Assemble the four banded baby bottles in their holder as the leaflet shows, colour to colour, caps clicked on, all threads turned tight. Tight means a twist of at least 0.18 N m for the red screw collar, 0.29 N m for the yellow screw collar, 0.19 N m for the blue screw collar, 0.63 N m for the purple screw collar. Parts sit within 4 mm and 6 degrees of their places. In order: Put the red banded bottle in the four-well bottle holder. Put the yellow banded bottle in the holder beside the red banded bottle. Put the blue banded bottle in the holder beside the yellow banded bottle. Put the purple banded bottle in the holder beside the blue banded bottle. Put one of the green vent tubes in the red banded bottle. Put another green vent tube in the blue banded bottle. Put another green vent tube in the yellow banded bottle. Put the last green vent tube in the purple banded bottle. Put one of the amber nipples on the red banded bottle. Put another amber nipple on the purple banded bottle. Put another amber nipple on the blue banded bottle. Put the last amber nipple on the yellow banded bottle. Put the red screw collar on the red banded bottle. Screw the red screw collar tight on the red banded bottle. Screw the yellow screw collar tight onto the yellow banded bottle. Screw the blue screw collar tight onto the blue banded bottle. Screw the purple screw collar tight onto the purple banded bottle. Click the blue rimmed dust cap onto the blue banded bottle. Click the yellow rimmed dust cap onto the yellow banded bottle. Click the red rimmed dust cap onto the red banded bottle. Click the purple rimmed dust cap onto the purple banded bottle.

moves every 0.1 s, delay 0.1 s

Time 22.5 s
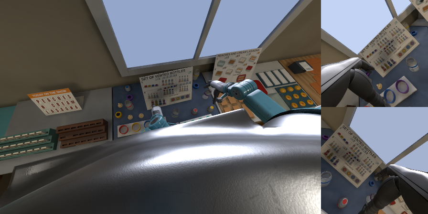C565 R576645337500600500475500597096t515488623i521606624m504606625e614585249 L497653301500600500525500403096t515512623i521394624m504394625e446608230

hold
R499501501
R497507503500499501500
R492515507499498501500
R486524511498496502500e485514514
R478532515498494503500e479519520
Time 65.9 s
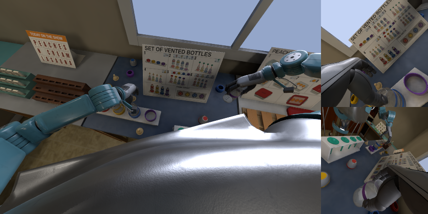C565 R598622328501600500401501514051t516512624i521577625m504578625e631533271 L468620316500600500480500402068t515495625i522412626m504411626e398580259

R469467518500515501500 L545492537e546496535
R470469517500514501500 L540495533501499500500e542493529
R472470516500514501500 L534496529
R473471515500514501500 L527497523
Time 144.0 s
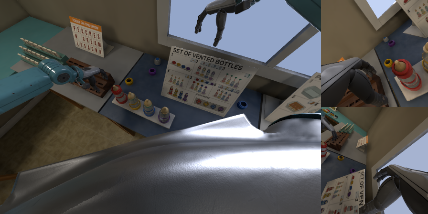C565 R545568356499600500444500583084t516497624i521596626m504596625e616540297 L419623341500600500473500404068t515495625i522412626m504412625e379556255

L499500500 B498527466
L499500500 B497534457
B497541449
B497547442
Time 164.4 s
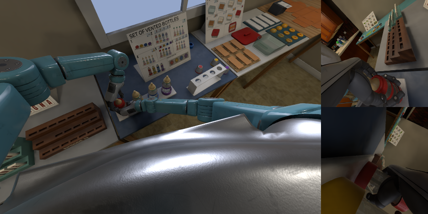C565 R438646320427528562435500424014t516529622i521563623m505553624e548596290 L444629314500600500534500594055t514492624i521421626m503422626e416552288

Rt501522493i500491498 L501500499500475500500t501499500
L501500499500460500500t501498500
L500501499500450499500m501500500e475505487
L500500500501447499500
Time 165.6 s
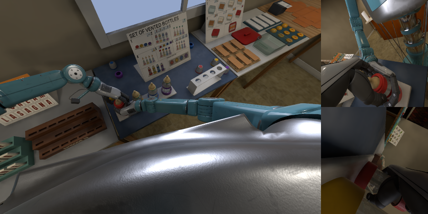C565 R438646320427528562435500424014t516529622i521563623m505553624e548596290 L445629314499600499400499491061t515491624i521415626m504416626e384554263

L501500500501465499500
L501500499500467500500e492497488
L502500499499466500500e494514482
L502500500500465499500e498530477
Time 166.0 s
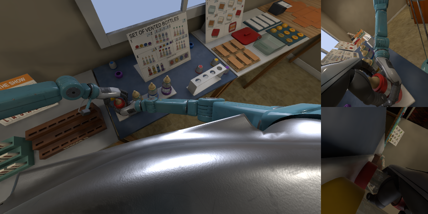C565 R438646320427528562435500424014t516529622i521563623m505553624e548596290 L445629314499600500418499443061t515491624i521415626m504416626e378551256

L500500501500462500500e503539475
L499500502500455501500
L498500503501448501500
Rt500521493m500495497 L499499503502446500500
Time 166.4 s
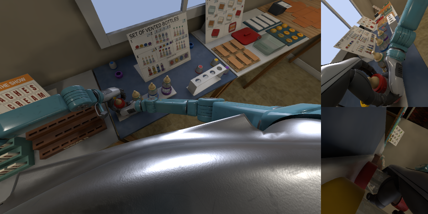C565 R438646320427528562435500424014t516529622i521563623m505553624e548596290 L445629314500600499465499406061t515491624i521415626m504416626e379566247

L500499502501454500500
L500500501501473500500
Rt501521494m500497500 L500501500500491501500
hold
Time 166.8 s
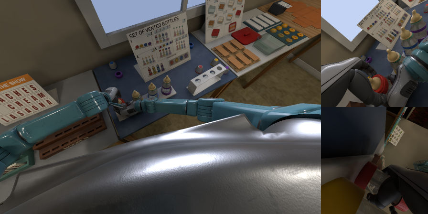C565 R438646320427528562435500424013t515529622i521563623m505552622e548596290 L445628314501600501517500401061t515491624i521415626m504416626e387577248

hold
hold
Rm500495497
L501500501
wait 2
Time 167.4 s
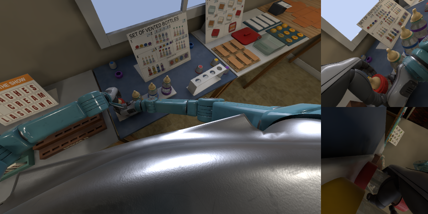C565 R438646320427528562435500424014t515529622i521563623m504552622e548596290 L445629314500600500517500401061t515491624i521415626m504416626e388578249

Rm500497500
hold
Lt500498501m500502500
Lt500494501i500503500m500505500
Lt500495500m500505500
L500501500t500501500i500503500m500505500
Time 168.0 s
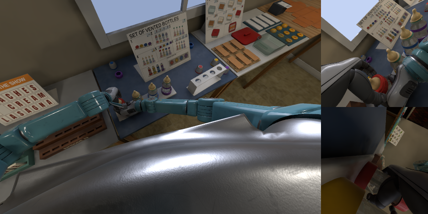C565 R438646320427528562435500424014t515529622i521563623m504553624e548596290 L445629315500600500517500401058t515489625i521416626m504418626e388578249

Li500504500m500506500
L500500500i500504500m500506500
Rm500495498 Li501505500m500506500
Li501506500m500500499
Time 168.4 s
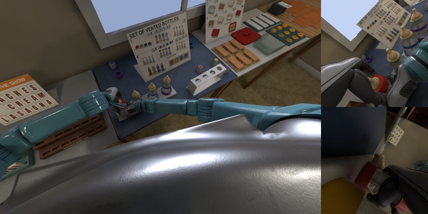C565 R438646320427528562435500424014t515529622i521563623m504553624e548596290 L445629315500600500517500401052t515490625i521421626m504424626e388578249

Li500506499
Li500503500
Lt500491499i499506498m500505499
Lt501480498i499512498m500508499
L500500500500501500500t502472495i499519496m500511498
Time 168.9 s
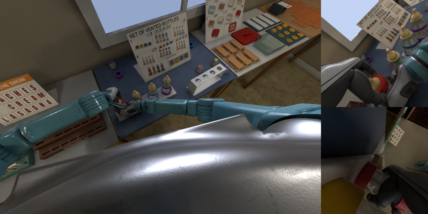C565 R438646320427527563435500424014t514529622i521563623m504553623e548596290 L445629315500600500517500401048t515489625i521425625m504426625e388578249

L500500500500517500500
L501500499500537500500t502472494i499520495m500512497
L500501498500548500500
L500501498499550500500e480465502
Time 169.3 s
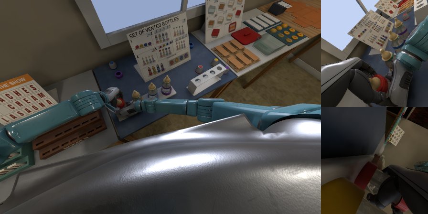C565 R438646320427528563435500424014t514529622i521563623m504553623e548596290 L446629314500600500482500402046t516487624i521426626m503427625e384573247

L500501498499547499500
L499501499499542499500e492468515
L498500499499539499500
Rt503522494m501495498 L498500499500537500500
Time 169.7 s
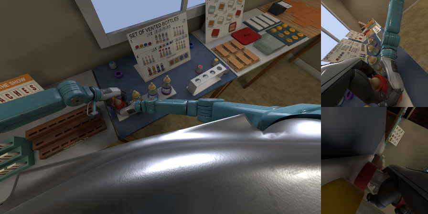C565 R438646320427528563435500424014t514529622i521563623m504553623e548597289 L446629314500600500426500433046t516487624i521426626m503427625e378560250

L499500500500537500500t500473495i500520495
L499501499500541500500
L499500499499546500500
L499500499499544500500
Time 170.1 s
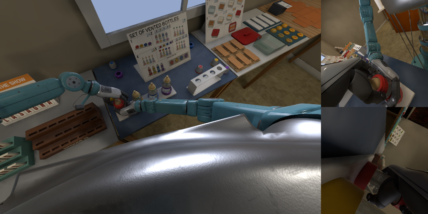C565 R438646320427528563435500424014t515529622i521563623m505553623e548596290 L445629314500600501401500483046t515487624i521426626m503427625e381557257

L500500500500532500500
L500500500500522500500
L499500499500517500500t497472494
L499500500500517500500
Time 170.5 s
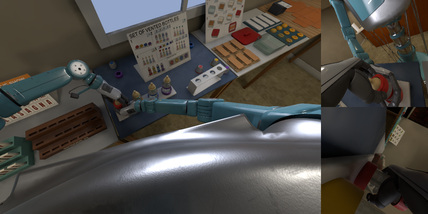C565 R438646320428528563434500425014t515529622i521563623m505553623e548597290 L445629314500600500404500526046t518487624i521426626m503428625e388559265

L499500500500517500500
L500500500500515500500e510497512
L500500500500510501500
L500500500500507501500
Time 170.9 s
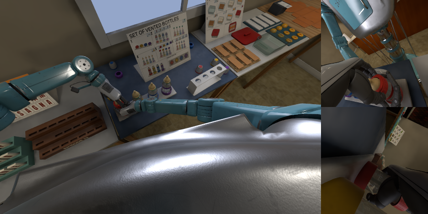C565 R438646320427528563435500424014t516529622i521563623m505553623e548596290 L445629313501600500412500547046t514487624i521426626m503427625e392559270

L500500501500506500500
L499500501500506500500
L499499501500505500500
L500500500500507500500
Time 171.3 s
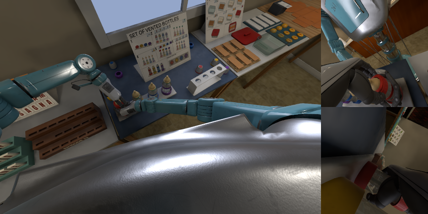C565 R438646320427528563435500424014t516529622i521563623m505553623e548596290 L445629314500600500416500555046t514487624i522426626m503427625e394559272

L500500500500512500500
L500500500500515500500
L500500501500516500500
L500500501500516501500
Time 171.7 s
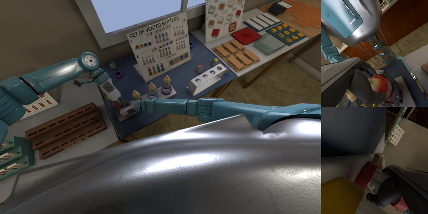C565 R438646320427528563435500424014t516529622i521563623m505553623e548596290 L445629313501600500427500568046t513487624i522426626m503427625e397559274

L500500500500517501500t502473495m502512496
L499500500500517500500
L499500500500516500500
L500500500500516500500e511494510
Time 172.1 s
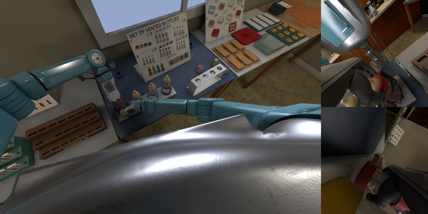C565 R438646321427528563435500424014t516529622i521563623m505552623e548596290 L445629314500600500446500584046t514487624i522426626m504427625e402559278

L500500500500517500500
L499499501500517500500
L499499501500517500500
L499500500500517501500
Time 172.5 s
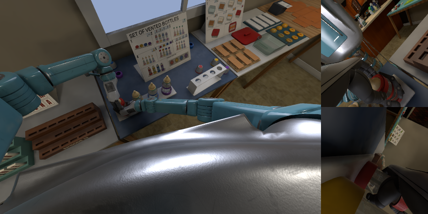C565 R438646321428528563434500425014t516529622i521563623m505552623e548596290 L445629314501600500467500594046t517488624i521426626m504427625e406557281

L500500500500517501500t497472495e511495507
L500500500500515500500
L499500500500511500500t493472494
L499500500500508501500
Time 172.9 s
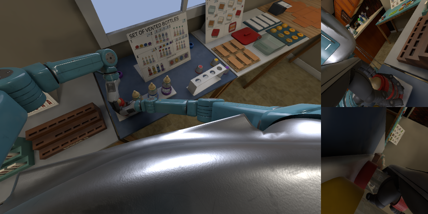C565 R437646321428528564434500425014t516529622i521563623m505553623e548597289 L445629314501600500487500599045t521487625i521426626m504428625e410556284

L499500500500507501500
R500500500500500500500 L500500500500498500500t490472494
hold
hold
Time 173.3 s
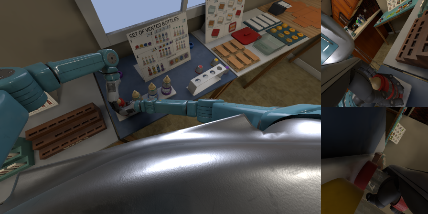C565 R437646321429529565432500426014t516529622i521563623m505552623e547597289 L445629314500600500488500599046t519488624i521426626m504428625e411556284

hold
Rt500522493i499492499
Rt500511497i500496499m500498499 Lt495486498i500510498m501506498
Rt500499500i500499500m500501500 L500499500t499500500i500501500m500501500
R501499499i500500499 Lt500501500i500499500m500499500
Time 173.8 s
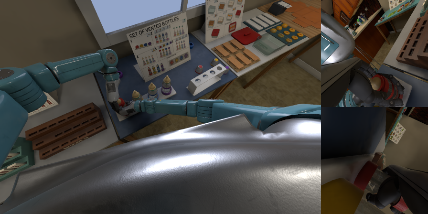C565 R438646321429528565433500426015t516528622i521564623m505553623e548597289 L445629314500600500488500599047t519488624i521426626m504428625e411556284

R502499499t500499500i500501500m500502500 L500498500t499501500i500498500m500498500
R502500499i500502500m500502500 L500498500t499501500i500498500m500497500
R502500499t500499500i500502500m500503500 Lt499502500i500498500m500497500
Rt499492501i500511501m500515501 L500497500t498506500i500491500m500489500
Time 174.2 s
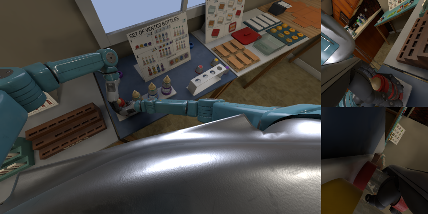C565 R438646321428528564433500425021t516525623i521566623m505555623e548597289 L445629314500600500489500599052t519490625i521423626m504424625e411556284

R501499499t499483501i500520501m500522501 L500494500t497507500i500489500m501484500
R502498497t499479501i500524501m500523502 L500487501t497503500m500489500
R505498496t499481501i500520501m500523501 L499479501m500496500
R509497492t500485501i500514501m499520501 L494473506500498500500m500501500
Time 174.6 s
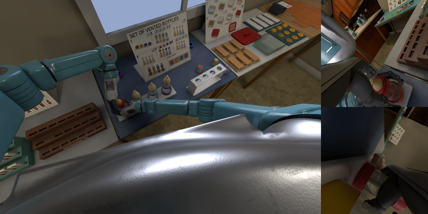C565 R439645320428528564434500425062t515507624i521589625m505579625e549597289 L445625314500600500489500599070t516496625i521413626m504410625e410555284

R514495487t500493500i500506500 L486470514500495500500
R524491479i499500500 L484475518500488500500
R535487469i500498500 L487485514500478500500e492491498
R544486463500501501500 L491494510500471500500e488496494
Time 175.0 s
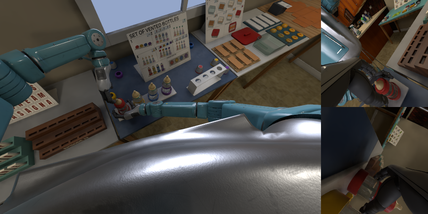C565 R447642313428528564434500425085t515497624i521597625m504596626e559598288 L440614319500600501476499597069t516495625i521412626m504411625e407549284

R549490462500503501500 L492497508500468500500e485500492
R548494473501504501500 L492499508500468499500e483502489
R544498489501504501500 L492499508500468500500
R536500509501504501500 L492499507500468500500
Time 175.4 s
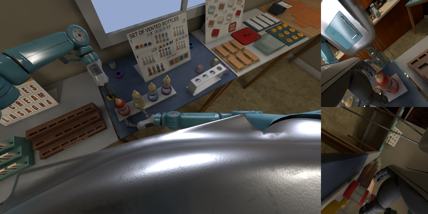C565 R467639300431528567430500428084t515497624i521597626m504596626e581600278 L436613323500600501435500576069t516495625i521412626m504411625e401549281

R525500527500504500500 L493499507500468500500
R515500535500503500500 L493500508500468500500
R509500532500503500500 L493500508500469499500e480499483
R505500522 L493500507500469499500e480498482
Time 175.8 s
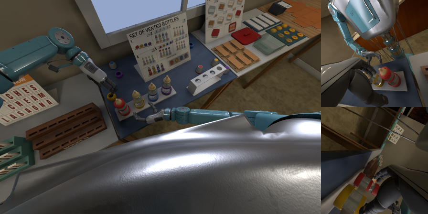C565 R477639310434527570427500432084t515497624i521597626m504596626e590596277 L433612326500600500408500538069t516495625i521412626m504411625e393550274

L493500507500468500500e481499481
R500500502 L493501507500468500500e482498480
L493501507500468500500e483497480
L493501507500468500500e484496481
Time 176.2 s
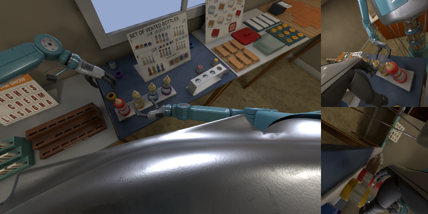C565 R478639314435527571426500432084t515497624i521597626m504596626e590595279 L430613329500600500400500493069t516495625i521412626m504411625e385549267

L494502507500468500500e486495483
L494502507500469500500e488494484
L494502507500470499500e491492488
L494502506500473499500
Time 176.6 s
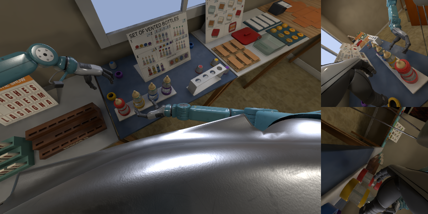C565 R478639314435527571426500433084t515497624i521597626m504596626e590595279 L427613332500600500414500449069t516495625i521412626m504411625e379547260

L494503505500476500500
L495504505500477500500
L496504505500478500500
L496504504500479500500
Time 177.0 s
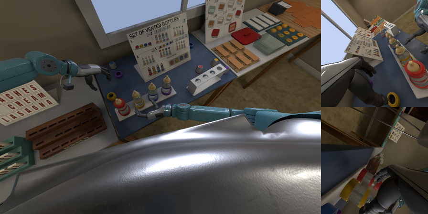C565 R477639314435527571426500433084t515497624i521597626m504596626e589596279 L425615335500600500437500422069t516495625i521412626m504411625e377544257

L496503504500480500500
L494509507500480500500
L490518511500481500500
L489531512500485500500
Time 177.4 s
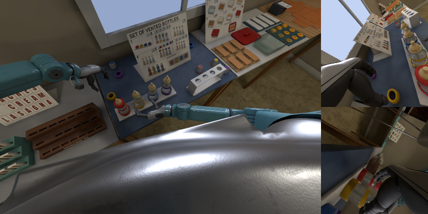C565 R477639314435527571426500433084t515497624i521597626m504596626e589596279 L423618337500600500462500407069t516495625i521412626m504411625e377544257

L491546510500492500500
L494553506e514525511
L497551502e514523510
L499542500
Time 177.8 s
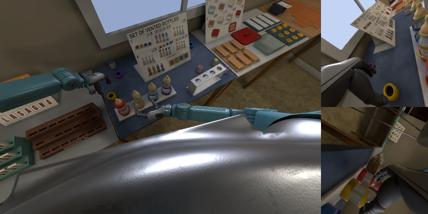C565 R478639314435528571426500433084t515497624i521597626m504596626e590595279 L419636341501600500472500404069t516495625i521412626m504411625e382553261

L500532500
L500521500
hold
L500502500
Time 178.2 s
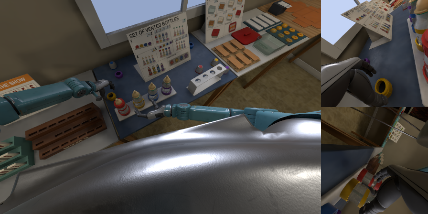C565 R478639314435528571426500433084t515497624i521597626m504596626e590595279 L419649340500600500472500404069t516495625i521412626m504411625e386560263

hold
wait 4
L499499500
hold
hold
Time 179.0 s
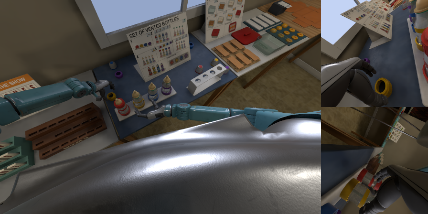C565 R478639314435527571426500433084t515497624i521597626m504596626e590595279 L419648341500600500472500404069t516495625i521412626m504411625e386560263

hold
R492504510t500505500i500496500m500496500 L500509500
R483507520 L500517500
R477509526t500505500i500496500m500496500 L500519500
R475510528t500505500i500496500m500495500 L500515500
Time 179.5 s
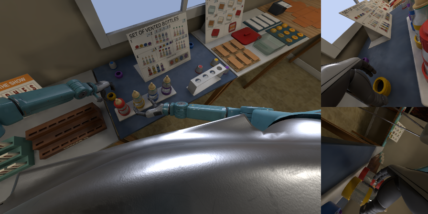C565 R474640318435527571426500433078t515501624i521593626m504593626e585596282 L419652341500600500472500404069t516495625i521412626m504411625e388562264

R475510527t500505500i500496500m500495500 L500509500
R478509524500500500500t500505500i500496500m500495500
R482507519t500505500i500496500m500495500
R487505514t500504500i500496500m500495500
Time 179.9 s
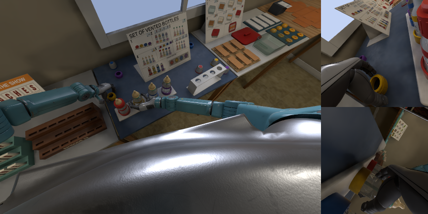C565 R464644329435527571426500432067t515506624i521589626m504587626e572597288 L419656341500600500472500404069t516495625i521412626m504411625e390564264

R493503507t500504500i500496500m500495500
Rt500504500i500496500m500495500
Rt500504500i500495500m500494500
Rt500504500i500495500m500494500
